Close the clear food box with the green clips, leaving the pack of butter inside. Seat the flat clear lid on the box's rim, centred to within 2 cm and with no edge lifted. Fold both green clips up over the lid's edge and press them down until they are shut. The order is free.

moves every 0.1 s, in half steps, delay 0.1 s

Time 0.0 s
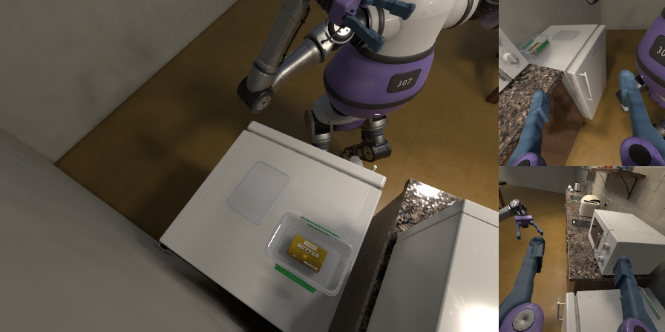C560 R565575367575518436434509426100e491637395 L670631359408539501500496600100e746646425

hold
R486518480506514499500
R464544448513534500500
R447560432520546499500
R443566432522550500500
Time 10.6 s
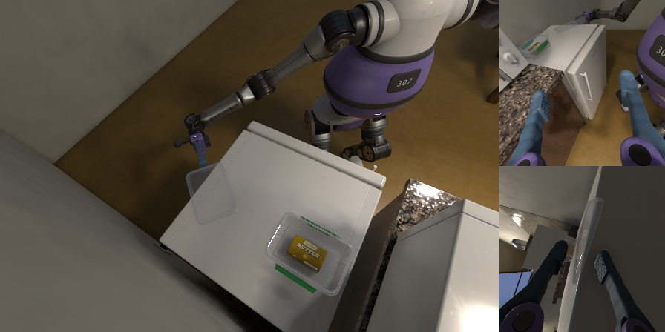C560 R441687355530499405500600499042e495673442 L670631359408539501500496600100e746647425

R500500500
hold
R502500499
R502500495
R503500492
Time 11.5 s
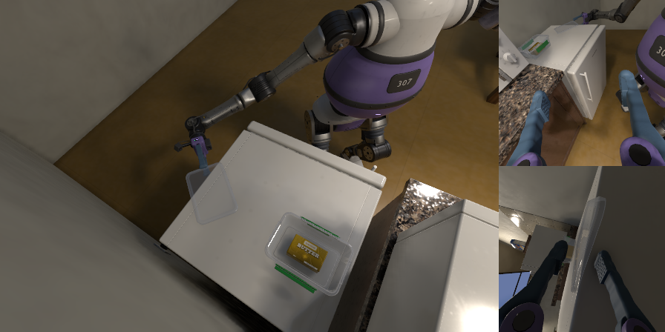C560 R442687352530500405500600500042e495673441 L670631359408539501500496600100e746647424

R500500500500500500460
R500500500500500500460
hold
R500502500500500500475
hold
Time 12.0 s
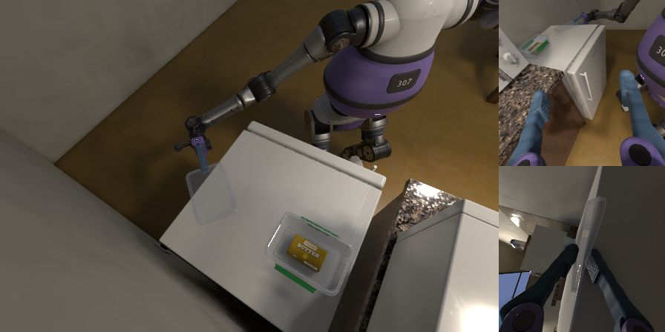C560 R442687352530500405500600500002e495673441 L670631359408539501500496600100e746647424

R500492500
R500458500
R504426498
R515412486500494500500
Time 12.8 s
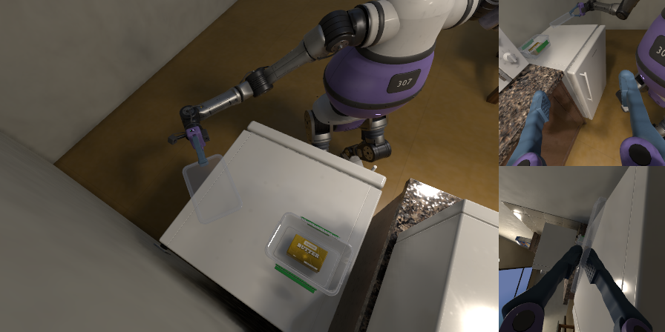C560 R447665346536501407500600501001e492669444 L670631359408539501500496600100e746647424

R539456424498484501500
R540466421498482501500
R542470420500482500500
R547474422500484500500
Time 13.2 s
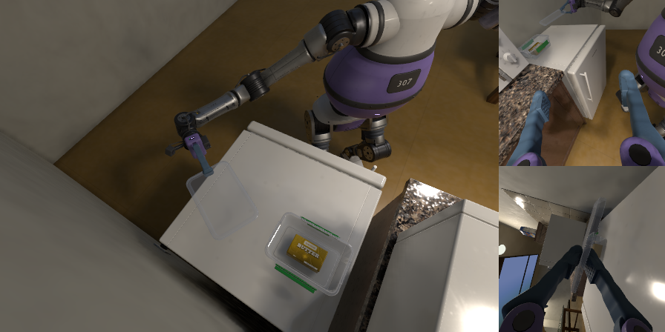C560 R456655330548500413500600500001e488663431 L670631359408539501500496600100e746647424

R553476426500484500500
R562482430500484500500
R569486436500482500500
R577492443500478500500
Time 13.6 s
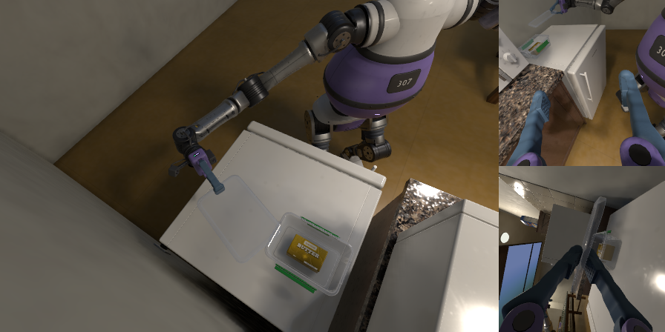C560 R468649313560500420500600500001e488657418 L670631359408539501500496600100e746647424

R581494448500476500500
R587498454500476500500
R589502459500476500500
R591504463500478500500
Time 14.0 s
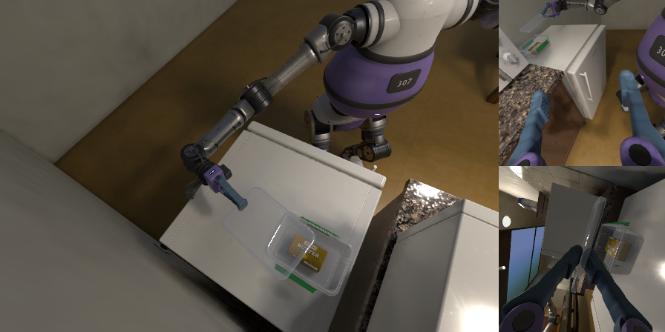C560 R485648301573500431500600500001e491654405 L670631359408539501500496600100e746647424

R585504468500480500500e534508455
R549502483
R515502495
hold
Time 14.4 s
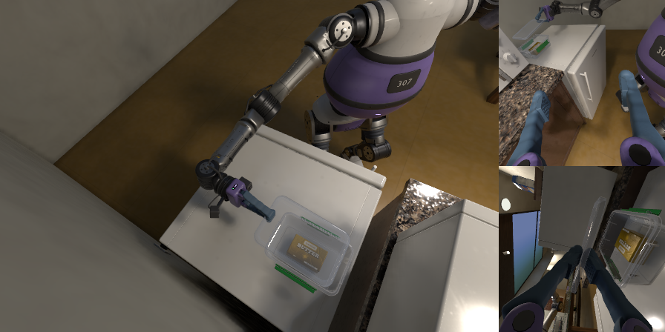C560 R502648295581500442500600500001e497655396 L670631359408539501500496600100e746647424

R498500501
R500504500
R500516500
R500528500
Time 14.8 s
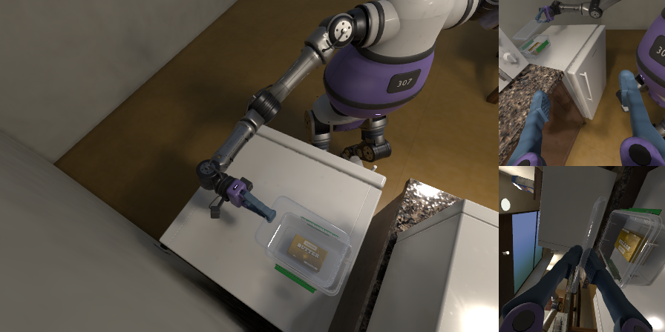C560 R502649295581500442500600500001e497655396 L670631359408539501500496600100e746647424

R500534500
R500536500
R500536500
R502536499
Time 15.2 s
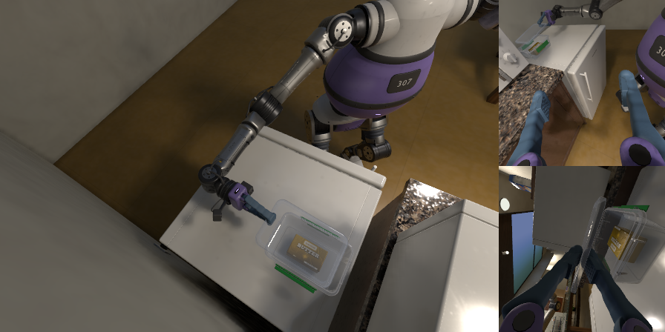C560 R502656295581500442500600500001e499656396 L670631359408539501500496600100e746647424

R502536499
R500536500
R500536500
R500534500500500500530
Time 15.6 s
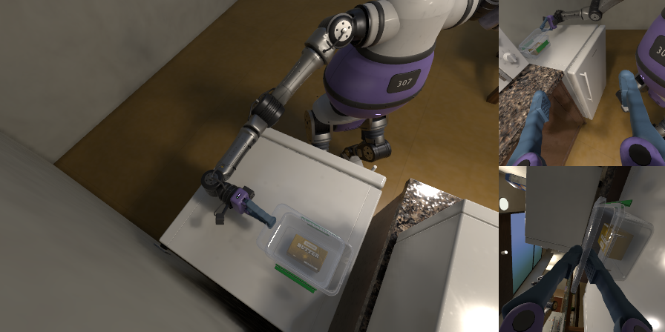C560 R502664295581500442500600500001e501657394 L670631359408539501500496600100e746647424

R500522500
hold
R499500498
hold
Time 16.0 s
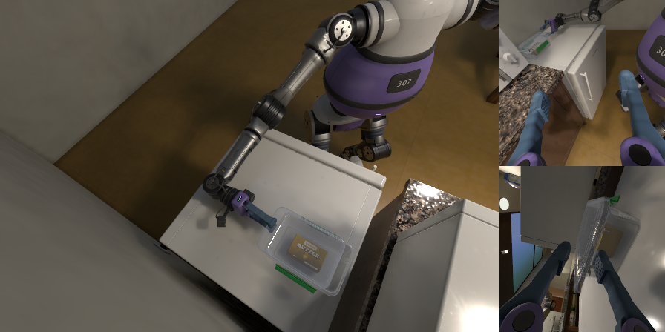C560 R502668295581499442501600500036e502658393 L670631359408539501500496600100e746647424

hold
R495500504
R472498520
R452492534499498503500
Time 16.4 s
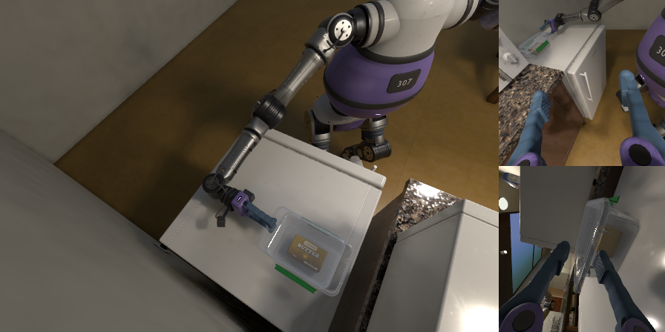C560 R502668295581500442500600500036e502657393 L670631359408539501500496600100e746647424

R466472525489492519500
R491454509477488535500
R508448498472484542500
R514454493470482543500
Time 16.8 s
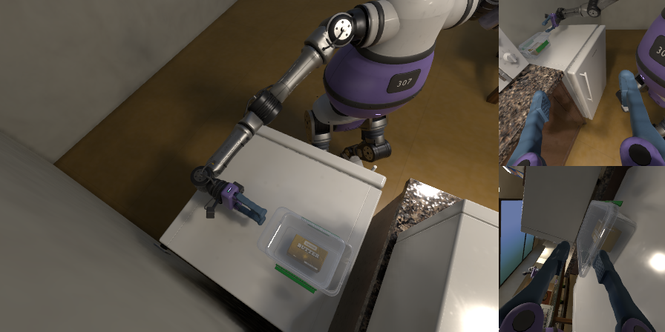C560 R495663300584506445487599491036e498651393 L670631359408539501500496600100e746647424

R517468490470484543500
R522482485472484542500
R525490483472484542500
R530494479472484542500
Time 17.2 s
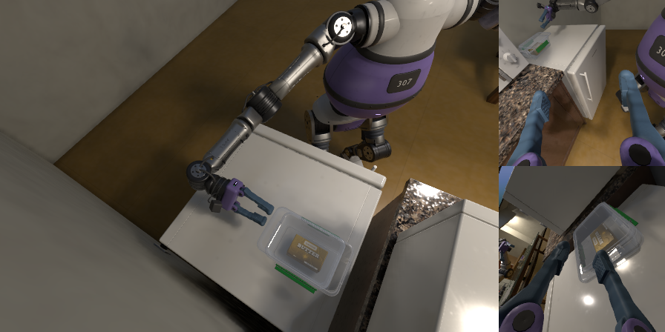C560 R499655298585523453459584466036e497644390 L670631359408539501500496600100e746647424

R532498478472484542500
R533500476472484542540
R536502474469484542540
R538504473469484542540
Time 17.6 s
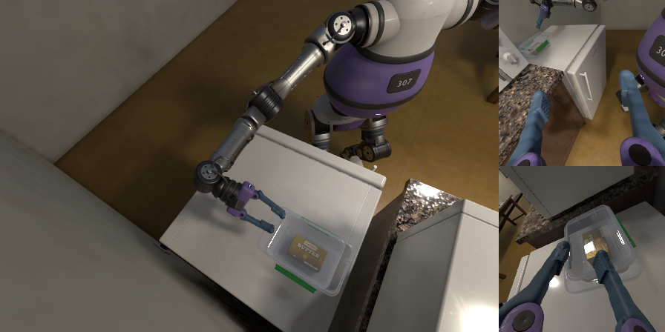C560 R506655293581540457441557444036e499642387 L670631359408539501500496600100e746647424

R539506470472484542540e514506491
R541508469472484542524
R543510469472484542500
R539512470472486540500
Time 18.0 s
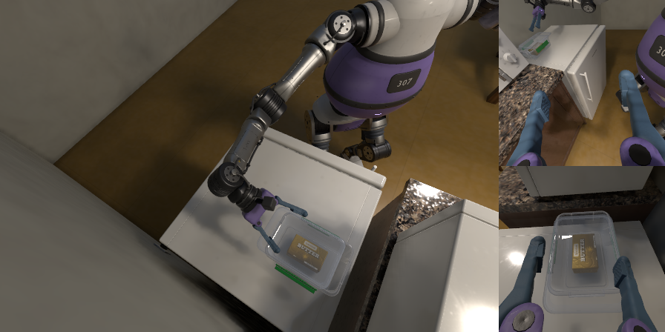C560 R514656287571555455436522426100e501643385 L670631359408539501500496600100e746646425

R524506482483492524500
hold
hold
hold
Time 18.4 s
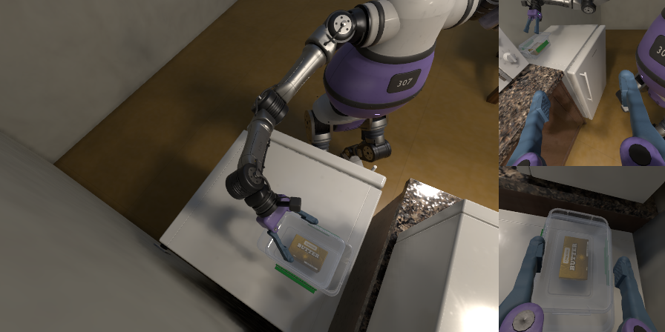C560 R520658282562562452439500420100e502644384 L670631359408539501500496600100e746647425

R531512481
R562522463
R573526458
R562526463
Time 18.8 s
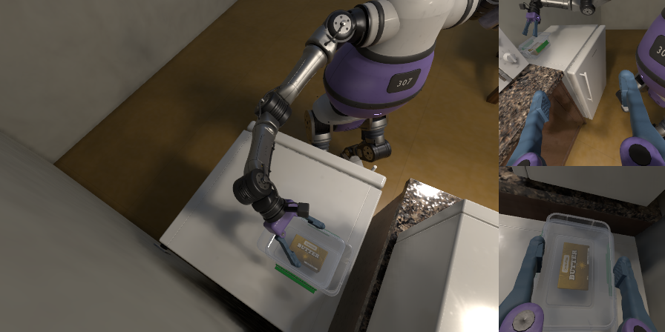C560 R527660279563562452439500420100e506645381 L670631359408539501500496600100e746647425

R537528480
R514528491
R514520493
R525508488500498500500
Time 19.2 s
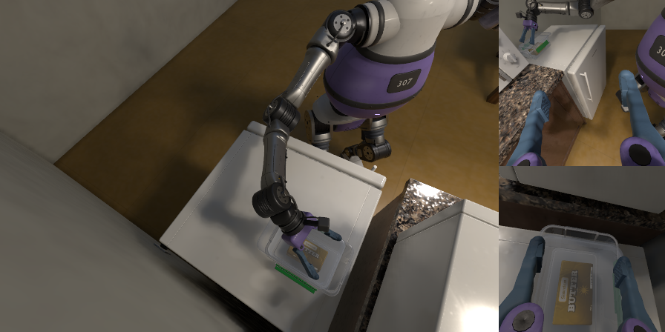C560 R535666274563562452439500421100e511647378 L670631359408539501500496600100e746646425

R532508483
R529508482
R515508486
R506508488
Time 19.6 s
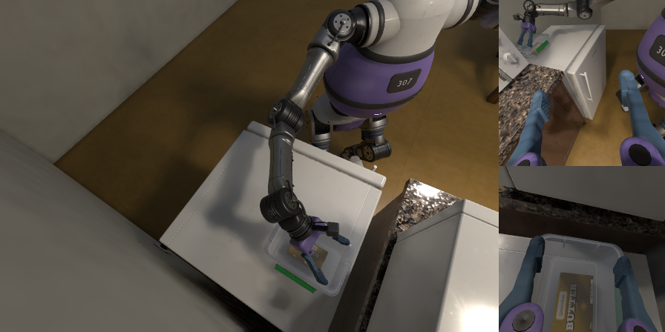C560 R541666270563561453440500420100e515646375 L670631359408539501500496600100e746647425

R499512494
R500514496
R499514498
hold
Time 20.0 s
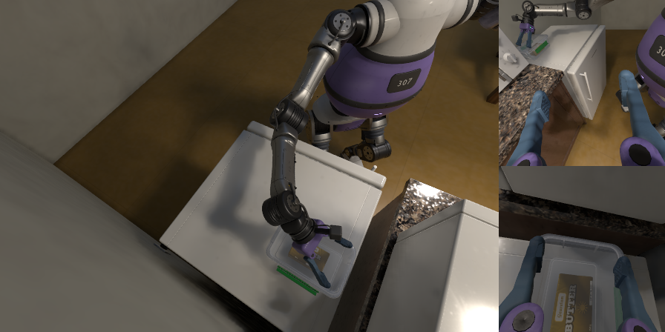C560 R541666269563561453440500420100e516645374 L670631359408539501500497600100e746647425

hold
R499508498
R499504498
R501504497
R505504496
R507504497
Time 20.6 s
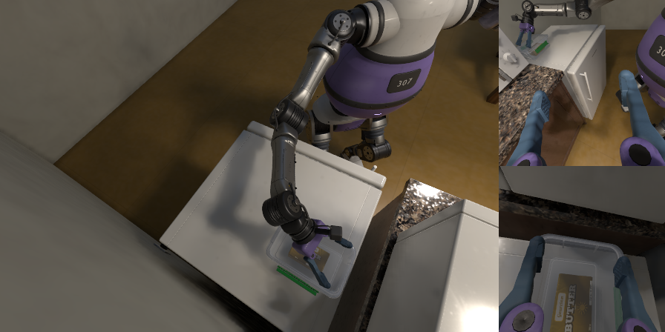C560 R541666269563561453440500420100e516645373 L670631359408539501500496600100e746647425

R507504497
R505510497
R504514498
hold
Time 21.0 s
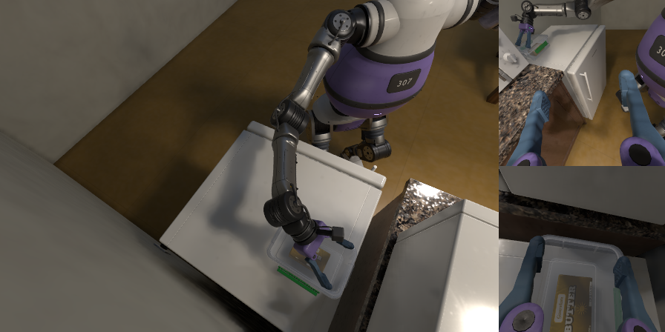C560 R542666268563561453440500420100e517645373 L670631359408539501500497600100e746646425

hold
R503508501
R499504503
R490502507
R482502513
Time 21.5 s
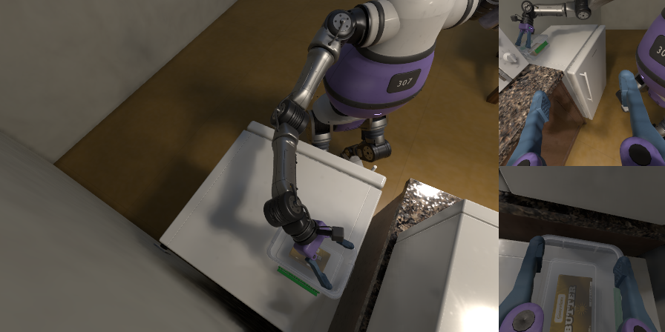C560 R542666269563561453440500420100e517645373 L670631359408539501500496600100e746647425

R485502510
hold
hold
R514502491
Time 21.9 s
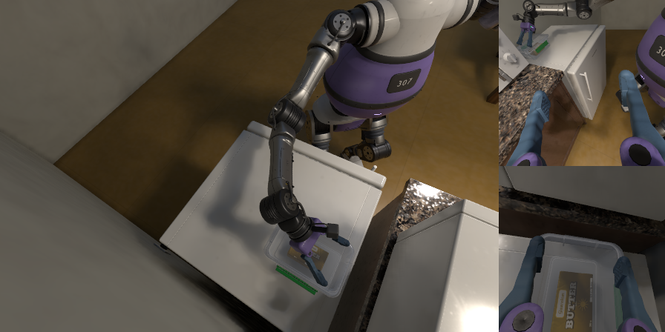C560 R540666270563561453440500420100e515646375 L670631359408539501500496600100e746647425

R525502483
R523502487
hold
hold
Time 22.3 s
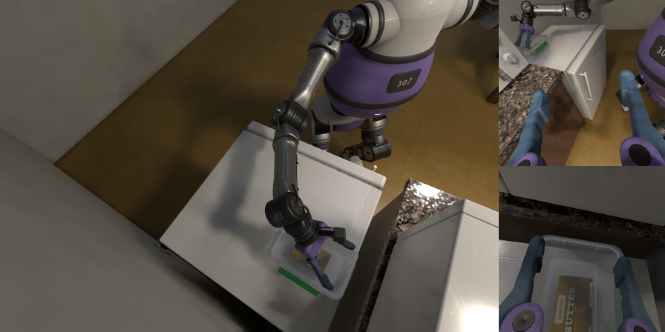C560 R543666268563562453440500420100e518645373 L670631359408539501500496600100e746646424

hold
R474486515500498500500
R445472533500496500500
R420476547498494501500
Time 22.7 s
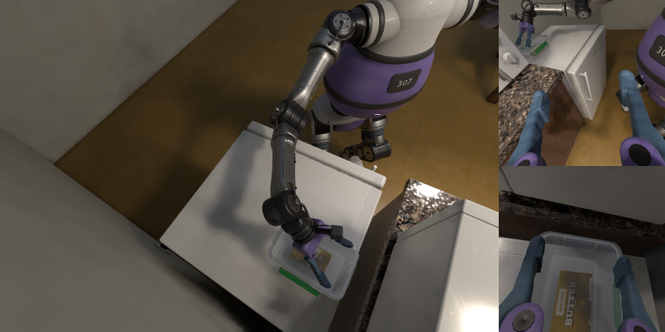C560 R540664270563562453441500420100e516645373 L670631359408539501500496600100e746647424

R414494552500492500500e457500531
R411504554500492500500e462502532
R412506553500492500500
R412506553500494500500
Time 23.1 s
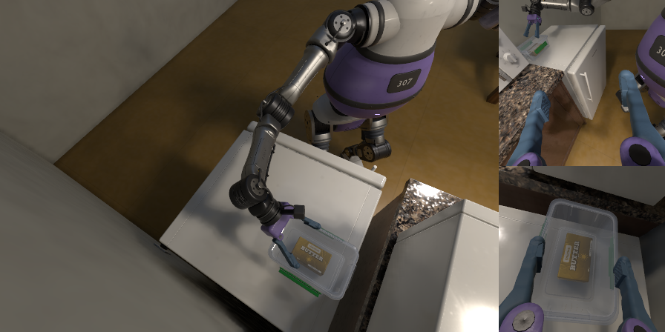C560 R521663282565562456445499417100e506644381 L670631359408539501500496600100e746646425

R416512551502494499500
R430524544
R447538532
R473548517
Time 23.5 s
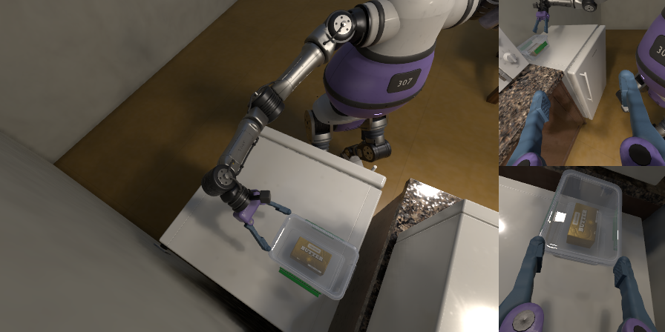C560 R504666292567562459448500415100e499643387 L670631359408539501500496600100e746646425

R496552502
R505534497
R504512498
hold
